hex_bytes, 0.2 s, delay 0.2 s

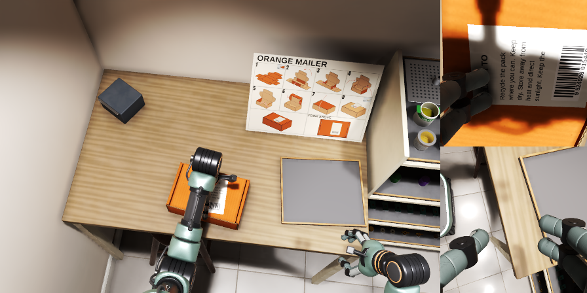R 342 1188 238, -30 88 37, 30 -28 91, 44, tips 0 -31 146, 12 30 146, -12 30 147. L -38 1303 458, 0 100 3, -15 3 -99, 105, tips 0 94 135, 12 -29 146, -12 -27 145. Base. Camera 1398, 0 91 42, 100 0 0

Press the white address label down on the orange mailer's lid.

800800800800800800A708008008008008008008008008007FC92E81688A7EC8002A98007FF7F1800800800800800800800800800
